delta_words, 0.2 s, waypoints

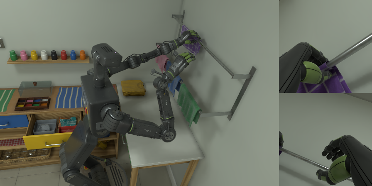R 327 524 1029, 80 9 59, 7 -100 5, 35, tips 15 22 124, 21 72 125, 4 72 125, -12 72 122, -28 75 110. L 434 498 1286, 96 16 23, -15 99 -4, 3, tips 13 -36 126, 21 -57 126, 3 -51 127, -13 -59 122, -28 -63 109. Base. Camera 1383, 6 60 79, 100 -10 0

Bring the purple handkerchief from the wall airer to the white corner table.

R near 1 open 1t500500500i500500500m500499500r500500500l500499500 L up 1 near 9 tipaway 0 close 3t503491497i500504499m500504498r500502499l500501499 B500500500
